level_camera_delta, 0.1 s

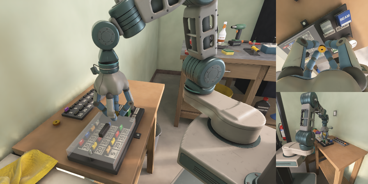R -89 317 410, 1 100 0, 100 -1 1, 31, tips 0 -25 157, 25 0 157, 0 25 157, -24 0 158. Base. Camera 387, -1 50 87, 100 2 0

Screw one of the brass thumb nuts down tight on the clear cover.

R500500500500499500499t500500500i500500500m500500500r500500500 B500500500
